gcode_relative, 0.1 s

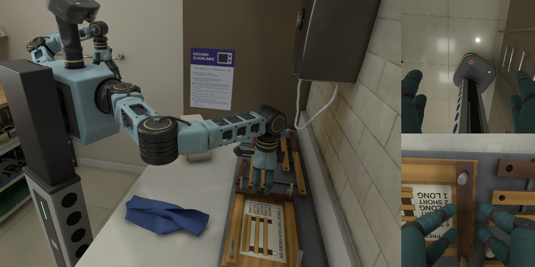R 234 -643 62, 1 -1 -100, 88 47 1, 26, tips 19 -21 131, 19 21 131, -19 21 131, -19 -21 131. L 322 260 222, 0 0 -100, 48 -88 0, 112, tips 19 66 131, 19 -66 131, -19 -66 131, -19 66 131. Base. Camera -402 -896 563, 71 55 -45, 62 -79 2

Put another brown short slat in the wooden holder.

T1 G91 G1 X14.6 Y8.5 Z1.1 A0.1 B-0.1 C3.8 S26.6
